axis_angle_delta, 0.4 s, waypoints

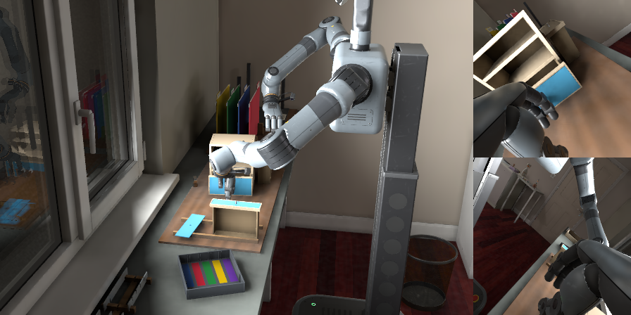R 330 -168 217, -5 25 -97, -17 95 26, 25, tips 17 26 124, 25 67 125, 6 67 125, -13 40 66. L 472 41 58, 1 -8 -100, -12 99 -8, 39, tips 17 -19 124, 26 -75 125, 6 -72 124, -13 -40 67. Base. Camera 100 1905 967, 17 -91 -37, -98 -18 1

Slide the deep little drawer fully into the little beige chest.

right position: 0.0 0.0 0.0; rotation: -0.96 0.03 0.28 0.3; gripper: 2.5; thumb: 0.0 0.0 0.0; index: 0.0 0.0 0.0; middle: 0.0 0.1 0.0; ring: 0.0 0.0 0.0
left position: 0.3 -2.8 -0.2; rotation: 0.25 0.08 -0.97 1.0; gripper: 4.0; thumb: 0.0 0.0 0.0; index: 0.0 0.0 0.0; middle: 0.0 -0.4 0.0; ring: 0.0 0.0 0.0
base: 0.1 0.0 -0.1
